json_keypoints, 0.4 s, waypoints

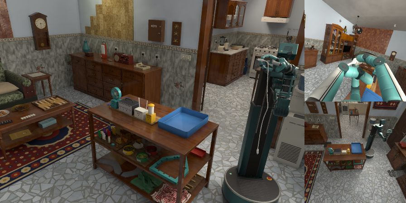R 455 -296 765, 7 -97 25, -96 -13 -25, 20, tips 0 30 107, 11 6 149, -11 6 150. Base. Camera 1899 -755 1040, -91 -14 -39, -16 99 3
{"arm": {"points": [446.4, -180.1, 734.8, 473.8, -293.3, 769.8, 435.2, -298.6, 759.8], "thumb": [0.0, 29.9, 106.8], "index": [10.8, 6.2, 149.5], "middle": [-11.2, 6.5, 149.7]}, "base": [0.0, 0.0, 0.000]}

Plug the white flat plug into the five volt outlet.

{"arm": {"points": [445.5, -179.9, 735.2, 474.1, -293.0, 770.6, 433.1, -298.7, 759.8], "thumb": [0.0, 29.8, 106.8], "index": [-12.7, -7.5, 131.2], "middle": [12.5, -7.4, 131.3]}, "base": [1.4, 0.0, -0.005]}
